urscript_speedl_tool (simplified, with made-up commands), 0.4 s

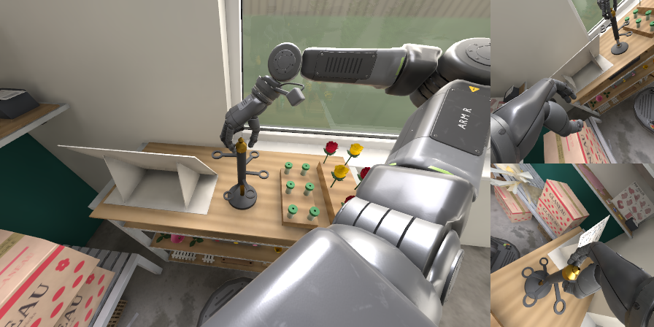R -9 306 362, 0 100 0, -97 0 -26, 36, tips 15 22 124, 24 72 126, 6 73 126, -10 41 58, -22 41 53. L -430 187 9, 0 100 0, -17 0 -99, 46, tips 15 -16 124, 24 -77 126, 6 -77 125, -10 -40 66, -22 -39 60. Base. Head -35 47. Camera 589, 0 73 69, 100 0 0

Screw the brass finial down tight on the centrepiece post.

right: speedl(in_tool([-0.001, 0.002, 0.000, 0.01, 0.00, -1.95]), a=5)
right: rq_move(156)
right: set_thumb([0.000, 0.000, 0.000])
right: set_index([0.000, 0.000, 0.000])
right: set_middle([0.000, 0.000, 0.000])
right: set_ring([0.000, -0.003, 0.013])
right: set_little([0.000, -0.002, 0.009])
left: speedl(in_tool([-0.001, -0.001, 0.000, 0.00, 0.00, 0.00]), a=5)
left: rq_move(132)
left: set_thumb([0.000, 0.000, 0.000])
left: set_index([0.000, 0.000, 0.000])
left: set_middle([0.000, 0.000, 0.000])
left: set_ring([0.000, 0.000, 0.000])
left: set_little([0.000, 0.000, 0.000])
set_base([0.000, 0.000, 0.000])
set_head([0.00, 0.00])
